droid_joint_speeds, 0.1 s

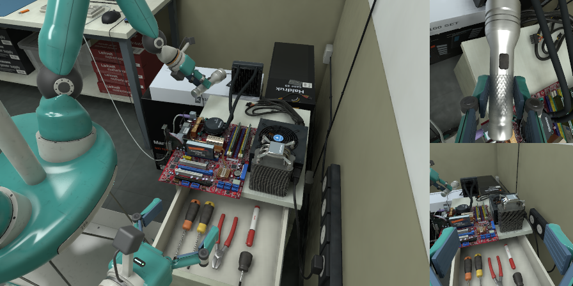R joints 15 32 106 72 71 39, 527 -102 395, 24 96 -12, 97 -24 3, 96. L joints 50 8 139 0 -19 18, 352 510 231, 51 36 -78, 85 -36 39, 29. Torso joints 360. Camera 646 -338 813, -20 69 -70, 96 28 -1

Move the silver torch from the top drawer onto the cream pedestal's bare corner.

[0.00, -0.01, 0.01, 0.00, 0.00, 0.00, 0.00, 0.37, 0.51, -0.30, -2.06, -0.18, 1.21, 0.82, 0.000]
